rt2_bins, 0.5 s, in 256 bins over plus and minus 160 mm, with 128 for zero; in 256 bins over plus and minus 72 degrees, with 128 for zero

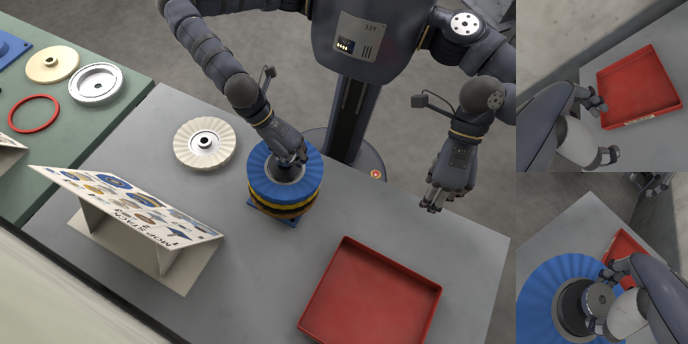R 476 -29 213, 1 0 -100, -2 100 0, 43, tips 14 17 124, 25 74 125, 6 75 125, -10 43 56, -22 41 51. L 449 300 270, 0 0 -100, -98 -19 0, 50, tips 15 -15 124, 24 -79 125, 7 -80 125, -10 -40 66, -21 -39 59. Base. Camera 948 176 994, -44 -27 -86, -48 88 -3

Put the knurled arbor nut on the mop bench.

0 128 128 128 127 128 233 180 128 128 128 128 128 128 128 128 128 128 128 128 128 128 128 128 128 128 128 128 128 123 128 128 128 128 128 128 128 128 128 128 128 128 128 128 128 128 128 128
